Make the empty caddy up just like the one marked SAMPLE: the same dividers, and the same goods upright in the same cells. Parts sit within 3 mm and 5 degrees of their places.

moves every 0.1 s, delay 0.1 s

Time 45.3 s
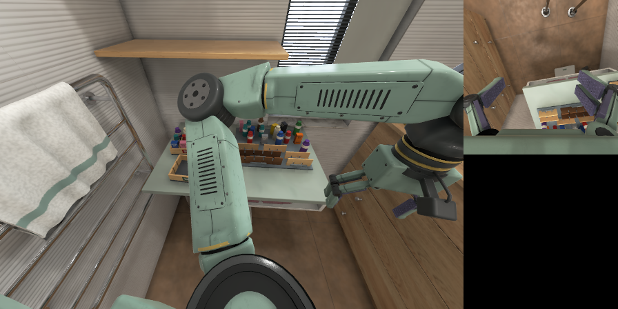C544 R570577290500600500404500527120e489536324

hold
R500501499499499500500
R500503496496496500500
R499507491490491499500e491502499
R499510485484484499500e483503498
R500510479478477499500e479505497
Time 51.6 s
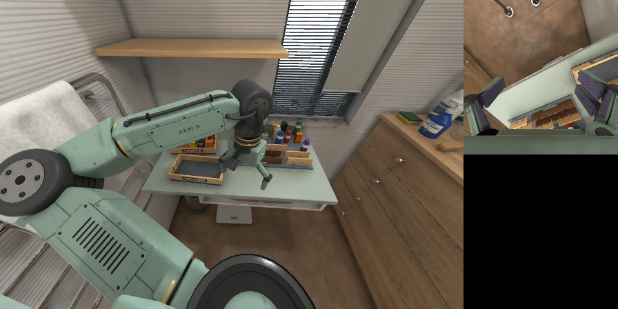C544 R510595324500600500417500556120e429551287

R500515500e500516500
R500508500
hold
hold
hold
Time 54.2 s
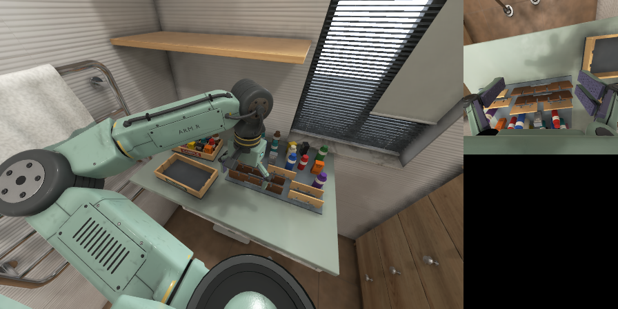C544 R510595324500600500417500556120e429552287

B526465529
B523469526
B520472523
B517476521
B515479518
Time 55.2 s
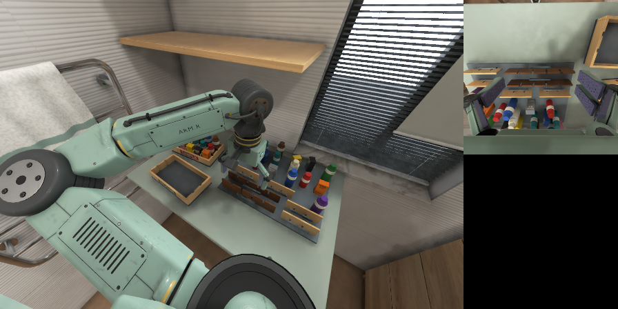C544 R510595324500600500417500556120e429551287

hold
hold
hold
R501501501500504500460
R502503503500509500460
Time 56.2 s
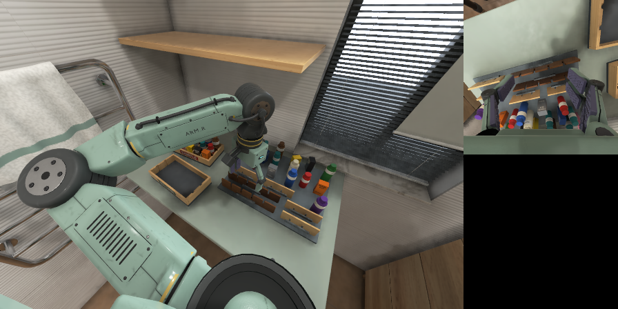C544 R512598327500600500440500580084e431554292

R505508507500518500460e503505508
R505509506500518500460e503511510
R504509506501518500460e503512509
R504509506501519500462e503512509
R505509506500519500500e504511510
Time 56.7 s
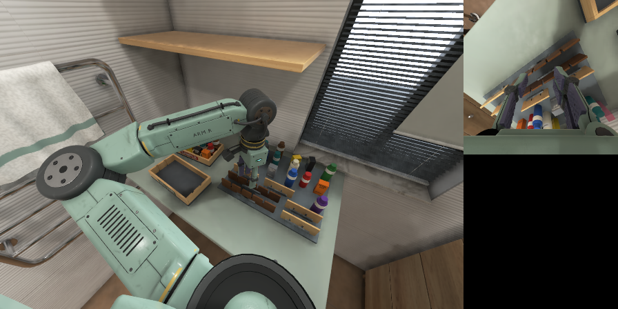C544 R515602330500600500467500595043e432558296

R505509506500518500500e505505508
R505509507500518500500e502494502
R505508507500518500500e503494503
R504508506500518500500e503504506
R504509506501519500500e503510507
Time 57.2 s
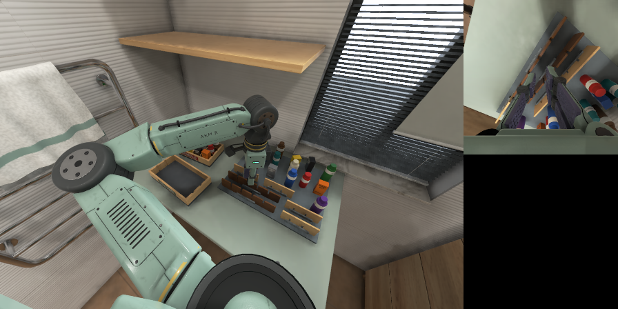C544 R518608334500600499506501600019e435560300

R505509506501518500500e503510507
R505508507500518500500e504510508
R505508507500519500500e504510508
R504508506500519500500e504509507
R504506506500517500500e505507507
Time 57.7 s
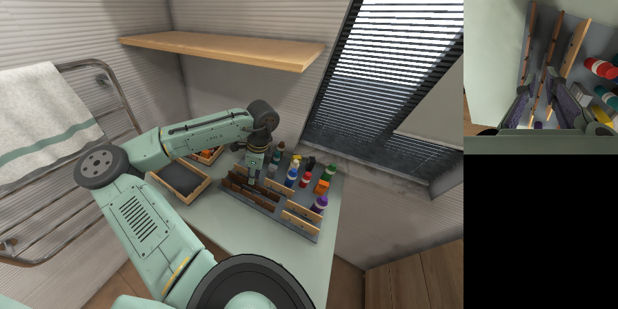C544 R520612337500600500537500593019e437564304

R504505505500514500500e503505505
R503503504500510500500e502505504
R501501502500505500500e501503502
hold
hold
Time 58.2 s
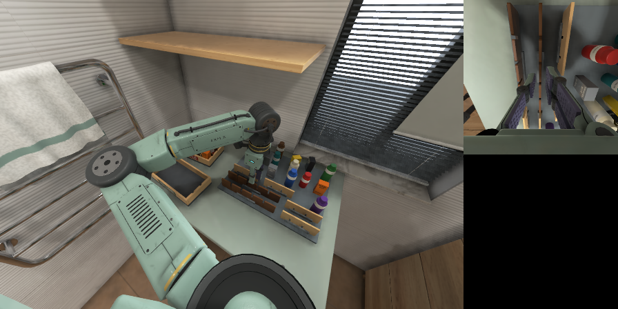C544 R521614339500600499554501584019e439567306

R500500500501500500500
hold
hold
R500504499
R500509499
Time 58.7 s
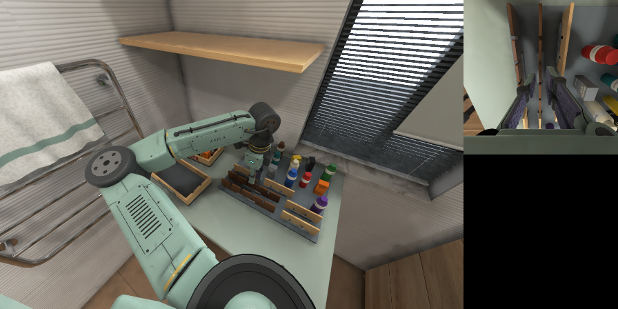C544 R521614339500600500554500584019e438567306

R500515500
R500519500
R500516500
R500511499500500500481
R500506500
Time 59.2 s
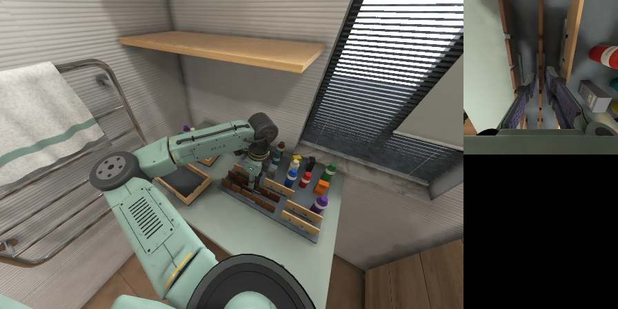C544 R521623339500600500554500584019e438572306

R500504500
hold
hold
hold
hold
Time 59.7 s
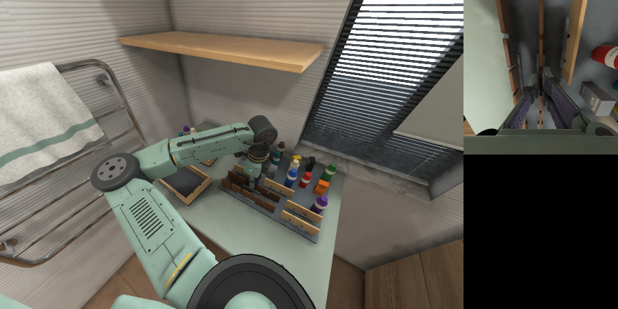C544 R521624339500600500554500584004e438573306

hold
R500493500
R500486500e500489499
R498476501
R493468502
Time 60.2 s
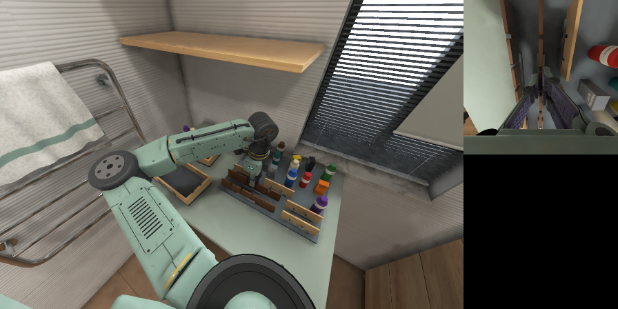C544 R521618339500600500554500584004e438569306

R483468503499501500500e492481487
R472475506e486476477
R461485509500501500500e481484470
R454492510500501500500e479498469
R452497510500501500500e481496468
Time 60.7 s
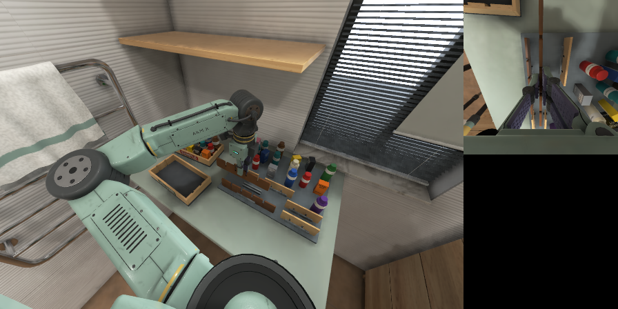C544 R507606342500600500556500583004e432561297

R452499510e484491468
R451501510500501501500e486496471
R452503510e488504476
R451504511500501500500e489508478
R451505510e491509481
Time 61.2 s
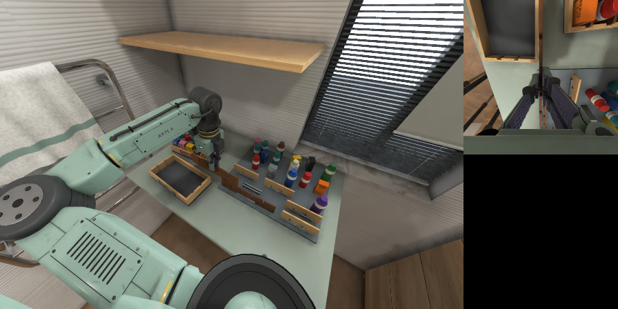C544 R478607349501600500557500582004e422562279

R453507510500501501500e492508483
R453508510500502501500e494509487
R454509510e495509489
R460508509501501501500e496506490
R470506506e498502494
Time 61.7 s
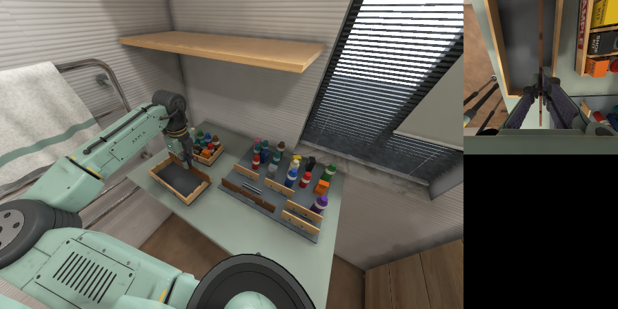C544 R455611353501600499559500581004e420566273

R481504504
R492502502
R498500501
hold
hold
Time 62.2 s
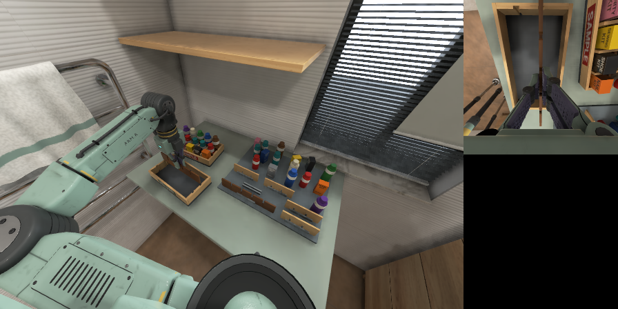C544 R448612355500600500559500581004e419567271

R500504500
R500510500
R500515500
R500518500
R500519500
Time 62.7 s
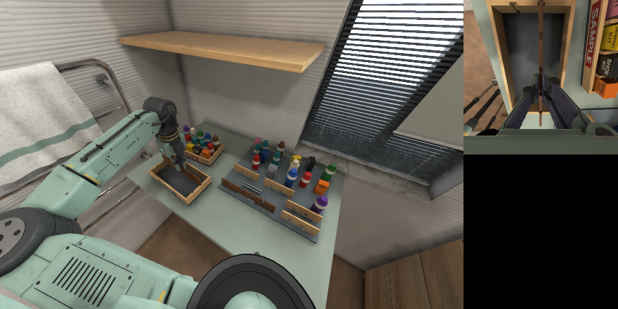C544 R448618355500600500559500581004e418570271

R500516500
R500509500
hold
hold
R500500500500501500510
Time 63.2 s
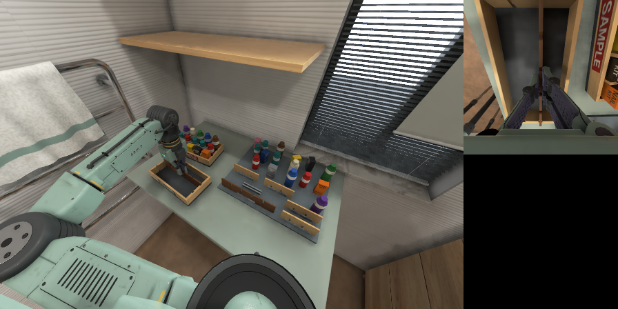C544 R448622355500600500559500581004e418573270

hold
hold
hold
R500498500
R500492500e501491501
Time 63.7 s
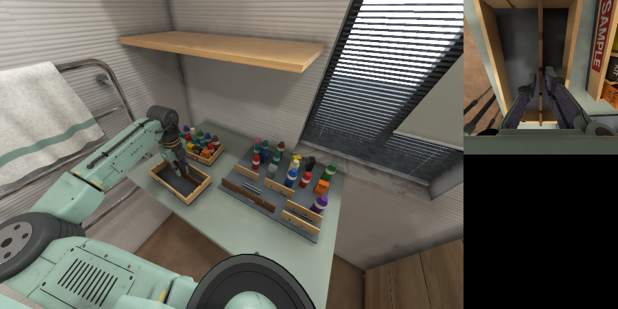C544 R448622355500600500560500580016e418573270

R501484500
R502472499
R506464497500499500503
R517469493e503479500
R529479489e505470498
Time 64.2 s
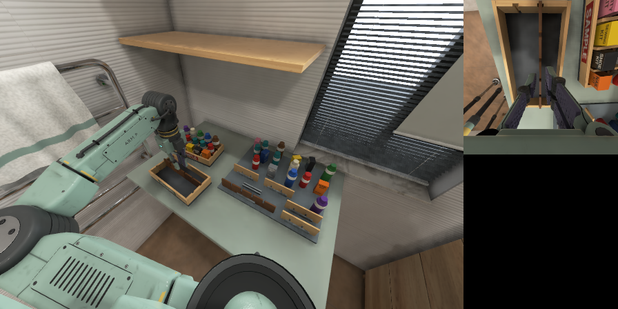C544 R450609354500600501559500581019e419567271

R541493485499499500500e504476498
R547503482e503489503
R550508481500499499500e503496507
R552508480500498499500e504497510
R552508481e506497515
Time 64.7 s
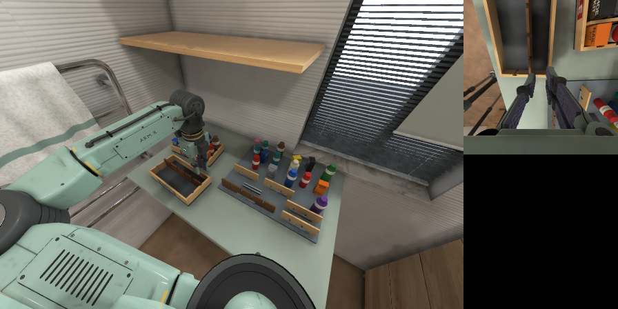C544 R477609344499600500557500582019e421557273

R551509481e508496519
R552508480500499499500e510494522
R551508481500498499500e511501527
R549507482e513504530
R545506483499499499500e516498529
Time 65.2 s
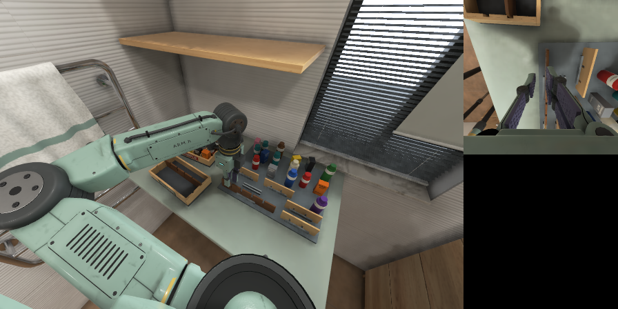C544 R504613333500600500556500583019e427556286

R534504487e515495523
R522503491500499499500
R510501496
R503500499
hold
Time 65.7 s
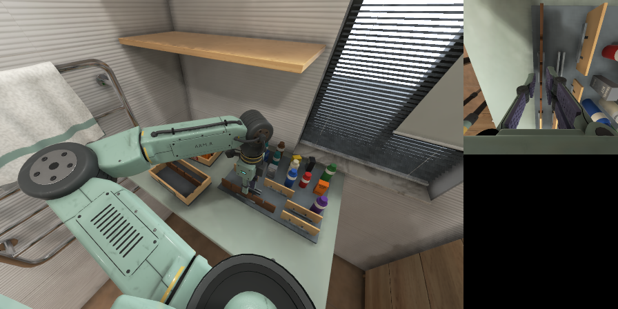C544 R515614329500600500554500584019e432554293

hold
R500504501
R500509501
R500515500
R500518500
R500516500
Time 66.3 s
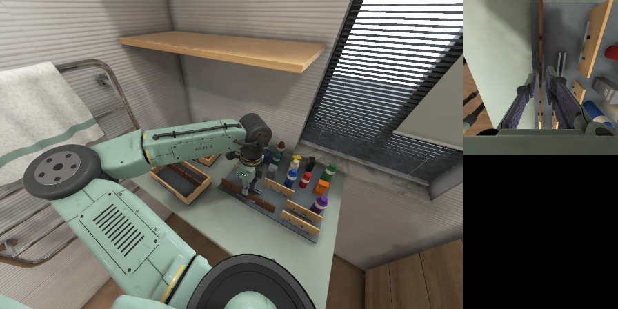C544 R515619329500600500554500584019e431557294

R500511500500500500481
R500507500
R500504500
hold
hold
